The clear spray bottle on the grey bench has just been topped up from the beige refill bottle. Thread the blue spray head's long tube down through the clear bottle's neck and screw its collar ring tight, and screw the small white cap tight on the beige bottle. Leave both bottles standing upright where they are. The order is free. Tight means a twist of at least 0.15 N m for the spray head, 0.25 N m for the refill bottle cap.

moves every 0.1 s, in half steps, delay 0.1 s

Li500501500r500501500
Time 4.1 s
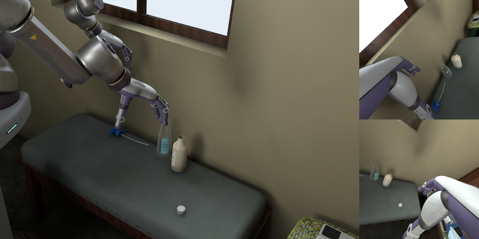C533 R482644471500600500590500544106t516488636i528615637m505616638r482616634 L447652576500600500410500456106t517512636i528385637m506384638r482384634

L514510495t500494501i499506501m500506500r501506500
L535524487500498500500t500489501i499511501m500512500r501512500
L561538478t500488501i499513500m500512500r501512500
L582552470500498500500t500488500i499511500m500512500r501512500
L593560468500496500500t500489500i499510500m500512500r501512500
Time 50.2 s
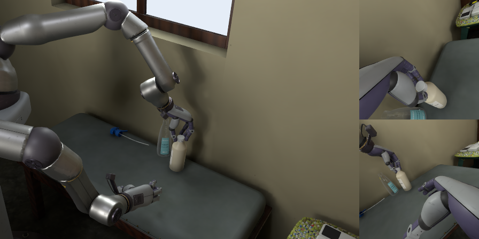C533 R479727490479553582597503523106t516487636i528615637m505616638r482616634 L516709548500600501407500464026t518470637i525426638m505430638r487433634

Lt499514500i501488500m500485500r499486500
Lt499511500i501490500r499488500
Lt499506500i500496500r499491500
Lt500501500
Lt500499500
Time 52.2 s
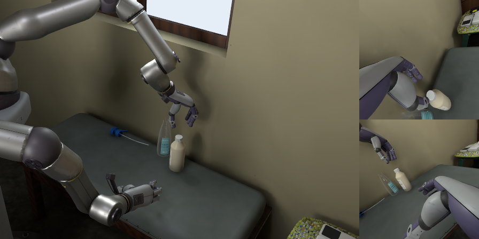C533 R479727490479553582597503523106t516487636i528615637m505616638r482616634 L516693548500600501407500464050t517482637i526415638m506415638r485415634

L500492500
hold
hold
L491500511500488500500t500497500i500503500m500501500r500502500
L481500526500472500500t500488499i499508499m500504499
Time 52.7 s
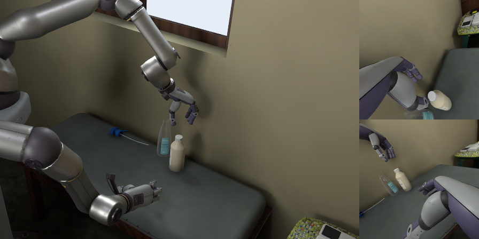C533 R479727490479553582597503523106t516487636i528615637m505616638r482616634 L516690548500600501407500463050t517482637i526415638m506415638r485415634

L474500536500458500500t500497499i500503499m500502499r500502500
L467502543500448500500t500488498i499507499m500505499
L465502547500444500500t500504500i500498500m500501500
L465502550500444500500
L465502550501444502500
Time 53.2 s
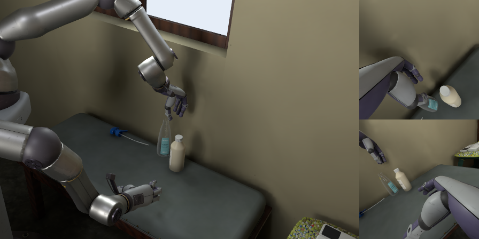C533 R479727490479553582597503523106t516487636i528615637m506616638r482616634 L508690558500600500429500430034t517472636i525423637m506420637r485417634

L465502550501442502500t500503501
L465502547500444500500
L467506546500448500500
L475522533501462502500
L487534517501480502500
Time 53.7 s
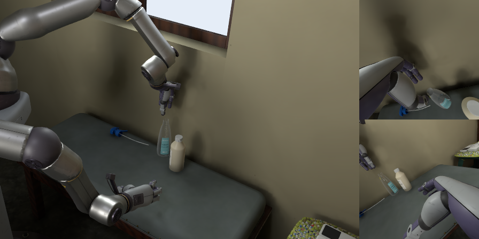C533 R479727490479553582597503523106t516487636i528615637m505616638r482616634 L498691573501600500478500403043t517479637i525419638m505419637r485417634

L496524505500492500500
hold
hold
L503504498
L506508495
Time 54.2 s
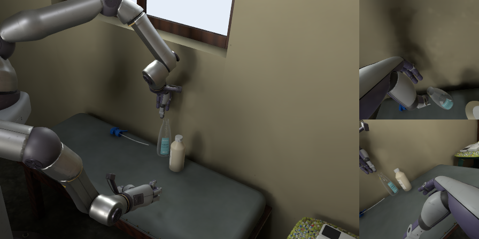C533 R479727490479553582597503523106t516487636i528615637m505616638r482616634 L497695574500600500484500401043t517479637i525419638m506419637r485417634

L511512492
L513514491
L511518492
L508520494
L505522496
